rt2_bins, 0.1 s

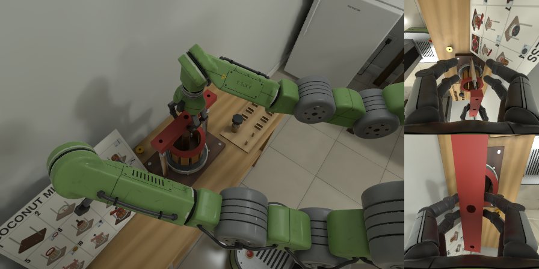R 601 104 276, 15 -2 -99, -99 -1 -15, 38, tips 18 -26 146, 18 27 146, -18 27 146, -18 -26 146. L 573 383 294, 10 -26 -96, 99 2 10, 50, tips 19 33 147, 18 -33 146, -18 -32 147, -18 33 146. Base. Camera 291 466 928, 30 -45 -84, -78 -62 5

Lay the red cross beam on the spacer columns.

0 128 128 127 128 128 128 209 128 128 128 128 128 128 128 128 128 128 128 128 128 128 128 128 128 128 154 128 128 128 128 128 128 128 128 128 128 128 128 128 128 128
